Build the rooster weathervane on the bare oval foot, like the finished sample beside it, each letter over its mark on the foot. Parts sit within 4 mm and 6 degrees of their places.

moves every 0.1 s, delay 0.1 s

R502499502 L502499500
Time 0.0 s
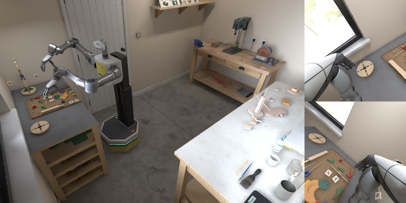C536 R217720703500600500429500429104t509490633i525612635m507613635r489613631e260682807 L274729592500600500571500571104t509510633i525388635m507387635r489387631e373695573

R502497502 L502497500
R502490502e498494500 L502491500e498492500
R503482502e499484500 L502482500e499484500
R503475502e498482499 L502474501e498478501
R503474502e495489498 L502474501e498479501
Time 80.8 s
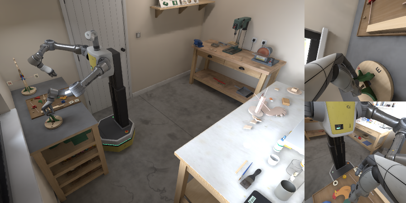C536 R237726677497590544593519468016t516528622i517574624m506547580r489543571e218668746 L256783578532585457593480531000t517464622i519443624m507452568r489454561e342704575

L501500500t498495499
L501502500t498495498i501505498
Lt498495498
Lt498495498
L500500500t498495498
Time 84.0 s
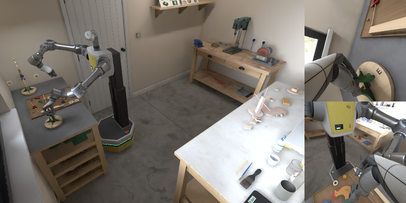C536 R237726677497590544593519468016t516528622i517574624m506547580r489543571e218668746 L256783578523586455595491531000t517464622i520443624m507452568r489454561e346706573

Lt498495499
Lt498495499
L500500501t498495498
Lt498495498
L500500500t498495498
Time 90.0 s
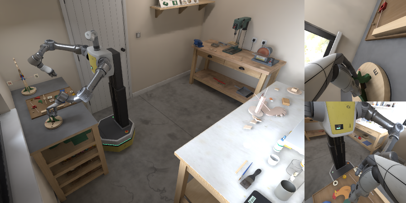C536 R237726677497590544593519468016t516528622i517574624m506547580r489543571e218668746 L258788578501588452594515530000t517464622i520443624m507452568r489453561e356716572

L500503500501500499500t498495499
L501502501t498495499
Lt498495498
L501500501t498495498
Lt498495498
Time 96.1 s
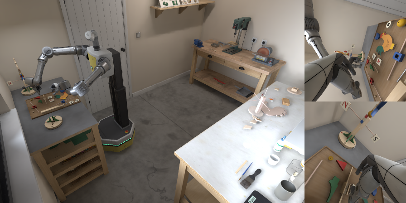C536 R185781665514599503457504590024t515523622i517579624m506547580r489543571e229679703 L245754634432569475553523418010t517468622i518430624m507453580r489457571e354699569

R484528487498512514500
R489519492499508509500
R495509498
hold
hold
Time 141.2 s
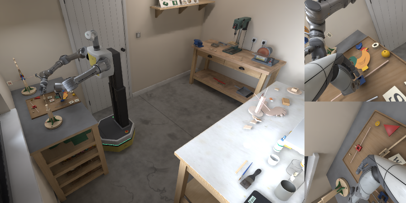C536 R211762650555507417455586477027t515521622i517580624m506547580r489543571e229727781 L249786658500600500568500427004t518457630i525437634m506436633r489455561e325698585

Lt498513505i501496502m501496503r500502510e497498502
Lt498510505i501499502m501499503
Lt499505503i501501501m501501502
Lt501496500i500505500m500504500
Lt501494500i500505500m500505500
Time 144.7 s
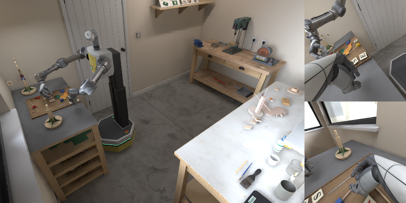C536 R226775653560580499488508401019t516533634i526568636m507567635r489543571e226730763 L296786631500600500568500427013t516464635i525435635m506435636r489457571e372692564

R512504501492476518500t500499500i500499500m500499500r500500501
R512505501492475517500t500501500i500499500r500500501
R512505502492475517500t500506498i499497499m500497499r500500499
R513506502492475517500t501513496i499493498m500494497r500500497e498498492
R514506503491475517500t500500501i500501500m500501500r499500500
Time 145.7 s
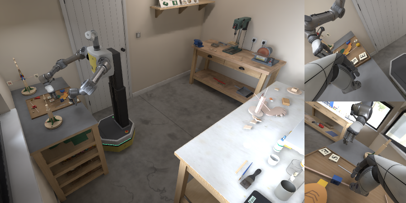C536 R237784655504600501568498427015t516535634i526566635m507566635r489543571e226732758 L296786631500600500568500427013t516464635i525435635m506435636r489457571e372692564

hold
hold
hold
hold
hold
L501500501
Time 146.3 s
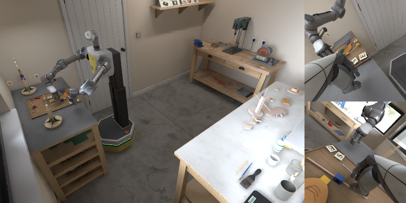C536 R238785655501600499571498430015t516535634i526566635m507566635r489543571e227732758 L296786631500600500568500427013t516464635i525435635m506435636r489457571e372692564

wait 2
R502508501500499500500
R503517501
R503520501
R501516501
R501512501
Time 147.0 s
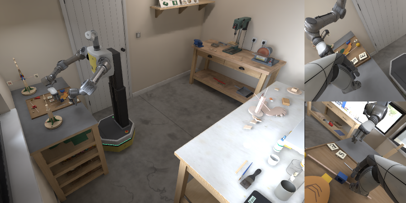C536 R239792655501600499572498431015t516535634i526566635m507566635r489543571e228736757 L296786631500600500568500427013t516464635i525435635m506435636r489457571e372692564

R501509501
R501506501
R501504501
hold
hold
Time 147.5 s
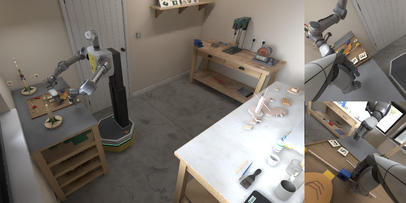C536 R239796656501600499572498431015t516535634i526566635m507566635r489543571e229737757 L296786631500600500568500427013t516464635i525435635m506435636r489457571e372692564

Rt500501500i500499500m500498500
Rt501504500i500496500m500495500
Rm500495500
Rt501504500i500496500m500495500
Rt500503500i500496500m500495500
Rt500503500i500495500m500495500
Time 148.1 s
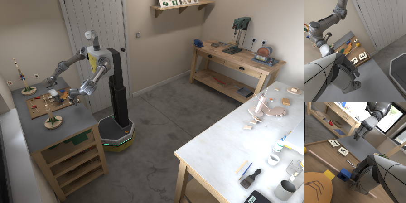C536 R239796656501600499572498431005t517539634i526561635m507560636r489543571e229737757 L296786631500600500568500427013t516464635i525435635m506435636r489457571e372692564

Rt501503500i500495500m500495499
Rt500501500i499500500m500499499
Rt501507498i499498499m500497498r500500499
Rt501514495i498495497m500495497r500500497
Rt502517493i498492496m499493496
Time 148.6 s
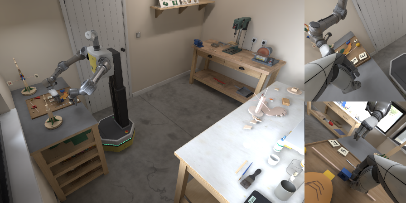C536 R239796656501600499572498431001t517540634i525559635m507557635r489544570e229737757 L296786631500600500568500427013t516464635i525435635m506435636r489457571e372692564

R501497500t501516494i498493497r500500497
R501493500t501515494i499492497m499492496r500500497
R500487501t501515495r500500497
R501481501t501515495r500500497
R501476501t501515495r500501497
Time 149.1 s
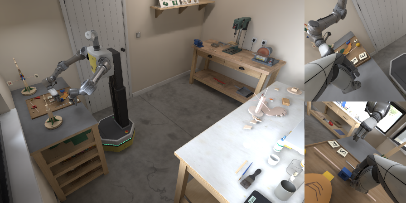C536 R239791656501600499572498431000t517542634i526558635m506557635r489544565e228735758 L296786631500600500568500427013t516464635i525435635m506435636r489457571e372692564

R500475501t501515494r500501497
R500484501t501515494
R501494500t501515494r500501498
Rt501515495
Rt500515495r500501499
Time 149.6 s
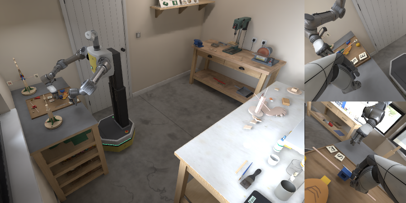C536 R239785656501600499572498431000t517542634i526558635m506557635r489545561e227732758 L296786631500600500568500427013t516464635i525435635m506435636r489457571e372692564

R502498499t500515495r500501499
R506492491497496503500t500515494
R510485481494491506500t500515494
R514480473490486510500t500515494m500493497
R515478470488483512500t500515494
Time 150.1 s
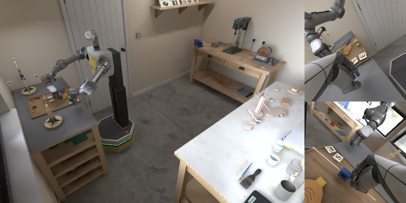C536 R242780648494599491580499440000t517542634i526558635m507557635r489546560e226731752 L296786631500600500568500427013t516464635i525435635m506435636r489457571e372692564

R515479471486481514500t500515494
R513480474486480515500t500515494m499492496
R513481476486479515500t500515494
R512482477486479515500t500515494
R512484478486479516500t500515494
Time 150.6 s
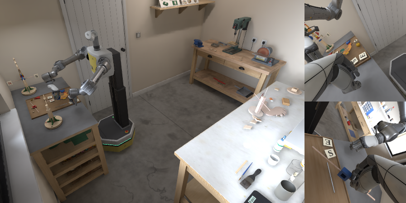C536 R247770634478591464594510468000t517542633i526558635m507557635r489546560e225729742 L296786631500600500568500427013t516464635i525435635m506435636r489457571e372692564

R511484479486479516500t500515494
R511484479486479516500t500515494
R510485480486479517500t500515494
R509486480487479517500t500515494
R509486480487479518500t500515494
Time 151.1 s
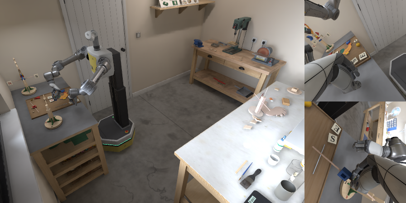C536 R252762621473570434594535500000t517542633i526558635m507557635r489546560e225726735 L296786631500600500568500427013t516464635i525435635m506435636r489457571e372692564

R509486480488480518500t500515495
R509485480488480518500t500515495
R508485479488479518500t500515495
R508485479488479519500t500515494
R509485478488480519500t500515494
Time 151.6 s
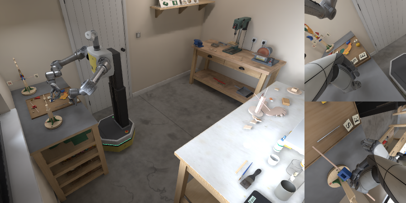C536 R257754608484546413573565521000t517542634i526558635m507557635r489546560e225721727 L296786631500600500568500427013t516464635i525435635m506435636r489457571e372692564

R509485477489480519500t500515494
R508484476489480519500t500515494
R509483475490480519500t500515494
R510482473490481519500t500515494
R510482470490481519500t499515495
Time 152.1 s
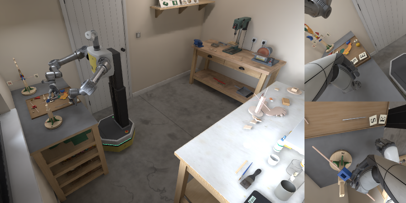C536 R263744593508524403532591526000t517542633i526558635m507557635r489546560e226713716 L296786631500600500568500427013t516464635i525435635m506435636r489457571e372692564

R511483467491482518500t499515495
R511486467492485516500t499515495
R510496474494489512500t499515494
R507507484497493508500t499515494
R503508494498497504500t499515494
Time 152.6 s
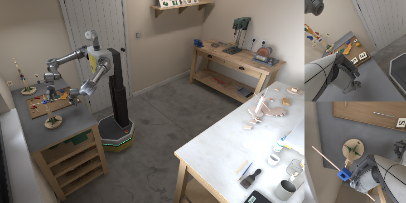C536 R268740578527518405503598519000t517542634i526558635m507557635r489546560e231708704 L296786631500600500568500427013t516464635i525435635m506435636r489457571e372692564

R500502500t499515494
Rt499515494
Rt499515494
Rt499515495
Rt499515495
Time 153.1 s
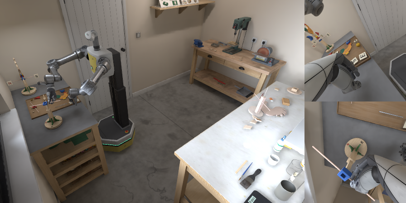C536 R269741577527517405501598518000t517542634i526558635m507557635r489546560e231708703 L296786631500600500568500427013t516464635i525435635m506435636r489457571e372692564

R500501502501499500500t499515495
R500504502501498501500t499515494
R500506502501498501500t499515494
R501505502t499515494
R501503502t499515494
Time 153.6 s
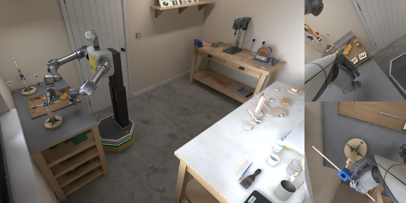C536 R269743577529519406499598519000t517542634i526558635m507557635r489546560e231708703 L296786631500600500568500427013t516464635i525435635m506435636r489457571e372692564

R501501503t499515494
R501499504t499515494
R501499504t499515495i498493498
R501500503t499515495
R501502502t499515494
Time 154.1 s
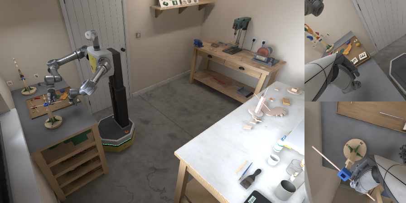C536 R269744578529519406499598519000t517542634i526558635m507557635r489546560e231709704 L296786631500600500568500427013t516464635i525435635m506435636r489457571e372692564

R501503502499500501500t499515494
R501504502496500502500t499515494
R500504502494500503500t499516494
R500503502494500504500t499516494
R500503502495500503500t499516494i499495498
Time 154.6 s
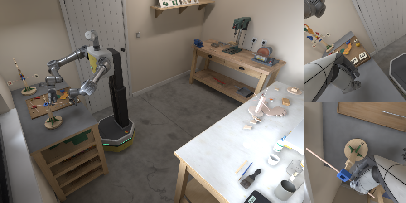C536 R269746578529515405496599514000t518546632i525556635m506553634r489546560e231713705 L296786631500600500568500427013t516464635i525435635m506435636r489457571e372692564

R501502502495500502500t501511496i499494498m500495498
R501502502497500502500t500511496
Rt500511496i498494497
R500499501499500500500t501511496i498493497
Rt501512496
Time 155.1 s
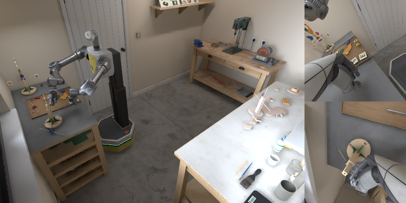C536 R269747578529511405492599509000t518547632i525556635m507552634r489546560e232716707 L296786631500600500568500427013t516464635i525435635m506435636r489457571e372692564

Rt501512496
Rt500507497i499495498m499497498r499501499
Rt499499501i500499500m500500501
Rt500498500m500501501r500500501
Rr500498503
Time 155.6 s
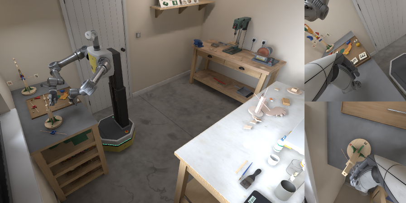C536 R269747578529510405493599508000t518545633i526557635m507553635r488547559e232717707 L296786631500600500568500427013t516464635i525435635m506435636r489457571e372692564

Rt500501500r501498504 B500502500
Rt500502500i499498500m500499500r500499503 B500508500
Rt500502500r500500502 B500499500
Rr500500502
hold
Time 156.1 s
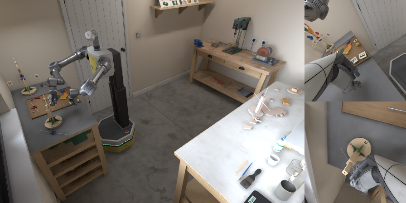C536 R270747576528511405492599509000t518545634i525556636m507553635r489545564e232717707 L297786630500600501568501427013t516464635i525435635m506435636r489457571e372692564

Rt500502499i500498499
hold
Ri500498499
hold
hold
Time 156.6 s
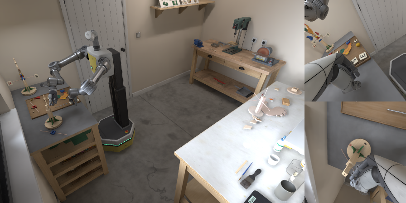C536 R269747577529510405493599508000t518545633i526556635m507553635r489545565e232717707 L297786631500600500568500427013t516464635i525435635m506435636r489457571e372692564

hold
hold
hold
hold
hold
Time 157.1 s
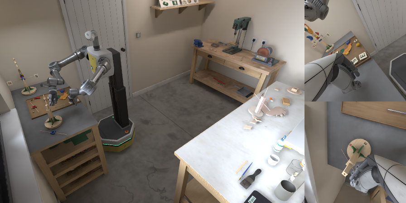C536 R269747578529510405493599508000t518545633i526556635m507553635r489545565e232717707 L296786631500600500568500427013t516464635i525435635m506435636r489457571e372692564

hold
hold
L501499489499498501500t501496500i500503500m501504500
L501500475497496501500t501494500i500505500m501506500
L502500462495494502500m500506500
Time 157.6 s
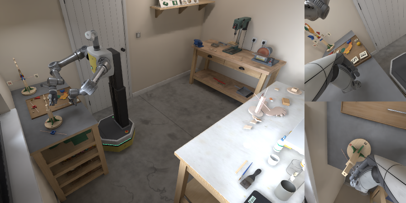C536 R269747578529510405493599508000t518545633i526556635m507553635r489545565e232717707 L296786624499600498571499429004t517460635i525438635m507439636r489457571e375691564

L502500454494492503500t501495500i500505500m500506500
L503500450493490504500t501495500i500505500m500505499
L503500450492489504500i500505500
L502500450491487505500t500495498i500502499m500503498r500500499
L502500451490486505500t501490497i499505498m499505498r500500497
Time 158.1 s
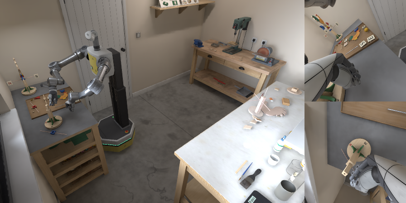C536 R269747578529510405493599508000t518545633i526556635m507553635r489545565e232717707 L297786599494599486582497443000t518455635i526443636m507445635r489457571e390690563

L502500452490486506500t501489496m499505498r500500497
L502500451489486506500t500496499i500502500m500502500r500500497
L502500452489486507500r500500497
L502500452490486508500t500497499
L502501452490486508500t500497499i499502499r500499498
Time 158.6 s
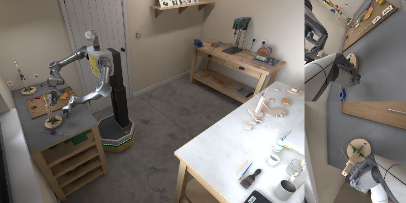C536 R269747578529510405493599508000t518545633i526556635m507553635r489545565e232717707 L298787572490594467594498466000t518454634i526443636m507445635r489457566e403699566

L502501451490486507500r500499500
L501501451491487507500r500499501e509520505
L501500450492488508500e507519505
L501500450492490507500r500500501
L501500452493491506500
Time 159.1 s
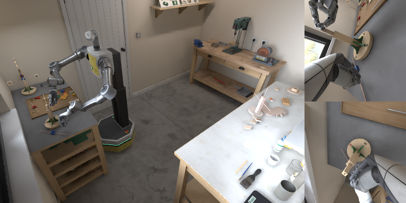C536 R269747578529510405493599508000t518545633i526556635m507553635r489545565e232716707 L299787542488586450599508489000t518455634i526443636m507446635r489456567e409707568

L501500459495493505500
L501500469496496503500
L500499484497498502500
L499498495
hold
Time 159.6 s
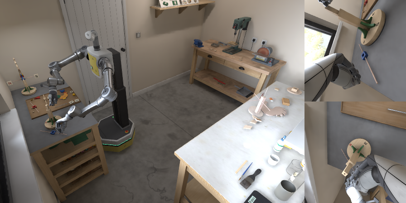C536 R269747578529510405493599508000t518545633i526556635m507553635r489545565e232717707 L299787530487583445599511494000t518455634i526443636m507446635r489456567e409712569

L500499502
hold
hold
L500499502
L500498503
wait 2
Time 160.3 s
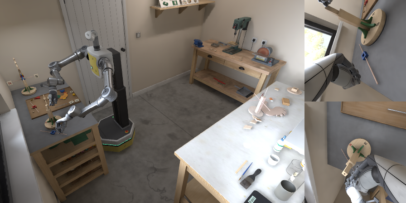C536 R269747578529510405493599508000t518545633i526556635m507553635r489545565e232717707 L299787530487583445599511494000t518455634i526443636m507446635r489456567e410713569

L500499501
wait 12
L501509501
L501518501
L500520501
L500516500
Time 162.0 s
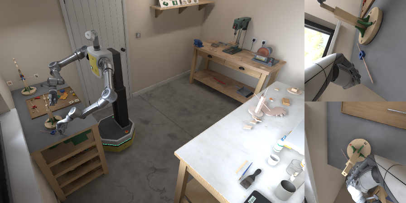C536 R269747578529510405493599508000t518545633i526556635m507553635r489545565e232717707 L299794530487583445599511494000t518455634i526443636m507446635r489456567e409718571

L501512501500500500500
L501508501
L500505501
L500503501
L500501501
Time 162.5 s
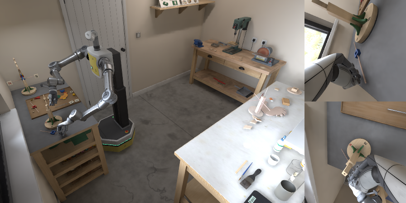C536 R269747578529510405493599508000t518545633i526556635m507553635r489545565e232717707 L299798530487583445599511494000t518455634i526443636m507446635r489456567e408722572

L500500502
L499499508
L498498515
L497498519
L496499520
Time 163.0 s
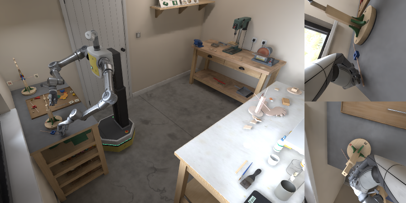C536 R269747578529510405493599508000t518545633i526556635m507553635r489545565e232717707 L298798535487583445599511494000t518455634i525443636m507446635r489456567e408723572

L496499520
L497499519
L497499519e496501499
L497499519
L496498518
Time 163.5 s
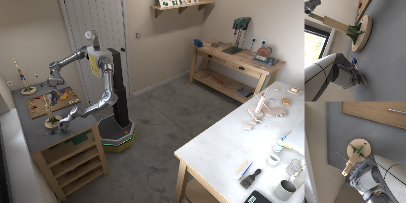C536 R269747578529510405493599508000t518545633i526556635m507553635r489545565e232717707 L296798544487583445599511494000t518455634i525443636m507446635r489456567e408724573

L496499519
L497499519
L497499519
L497499518
L497499519
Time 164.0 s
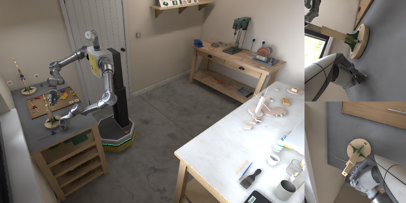C536 R269747578529510405493599508000t518545633i526556635m507553635r489545565e232717707 L294798554487583445599511494000t518455634i525443636m507446635r489456567e407727573

L496499519
L496499518
L498499511
hold
L501498498
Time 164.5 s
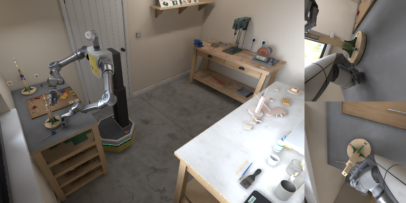C536 R269747578529510405493599508000t518545633i526556635m507553635r489545565e232717707 L293799559487583445599511494000t518455634i525443636m507446635r489456567e406729574

L502497494
L501489497
L500480503
L499473506
L499472506e498480492
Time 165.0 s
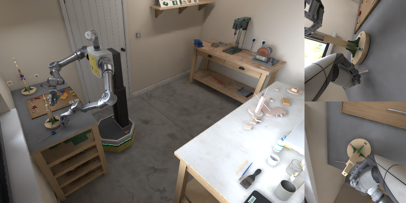C536 R269747578529510405493599508000t518545633i526556635m507553635r489545565e232717707 L293790559487583445599512494000t518455634i525443636m507446635r489456567e407724572

L499481504
hold
L501499501
hold
hold
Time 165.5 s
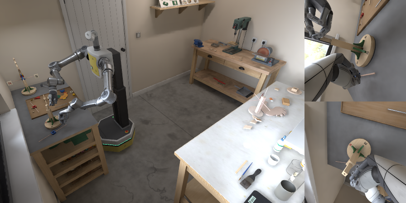C536 R269747578529510405493599508000t518545633i526556635m507553635r489545565e232717707 L293787559487583445599511494000t518455634i525443636m507446635r489456567e407720571

hold
L500499502
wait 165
R503503512 L496486497504504498500
R506508524 L491474492508509495500t500501500i500498500m500497500
R508513536 L484473486512514492500t498512500i501489500m501486500r500501502
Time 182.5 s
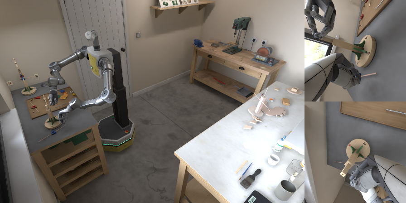C536 R271750584528510405493599508000t518545633i526556635m507553635r489545565e231719710 L291782557487587453599507486000t518455634i526442636m507444635r489456567e405713568

R508515541 L480479482514516490500t497521500i502481500m500482500r500501504
R507512533 L482485483512513493500t497520500i500484500m499480500
R505507521 L488491488508508496500i499488500
R505505514 L494498493506505497500
R505504513 L495499494506505497500
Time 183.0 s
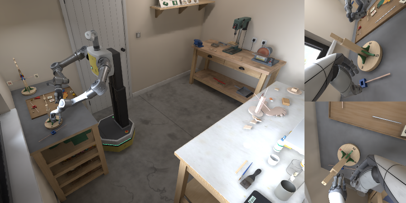C536 R273755596528510405493599508000t518545633i526556635m507553635r489545565e229725721 L284778551489595469595501470038t514477635i526422636m507422635r489457571e391690563

R503504515 L493499495506505496500
R502504515e500508511 L492498494504504496500
R502504515 L493498491503504496500
R504505516 L493499491504505496500e468489503
R506507521 L489503492507508495500e478523500
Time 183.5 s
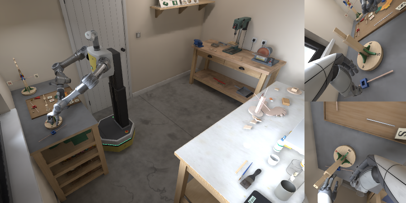C536 R275757603529510405493599508000t518545633i526556635m507553635r489545565e228729728 L280778545492597478592499461040t514477635i525421636m506421635r489457571e375676564

R507510527 L486509491511511494500e479547500
R507511529 L486513489513513494500e471556505
R507511529 L487519491512513495500e461555511
R506510527 L491525493510511495500
R504506518 L496518497
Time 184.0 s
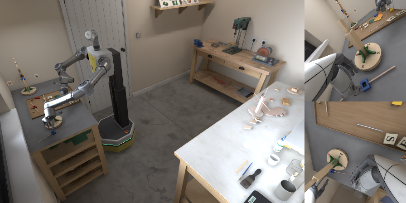C536 R278763617528510405493599509000t518545633i526556635m507553635r489545565e229735740 L273787541499600499582500442040t514477635i525421636m506421635r489457571e360701568

L499505500501502499500
R502499502
hold
hold
hold
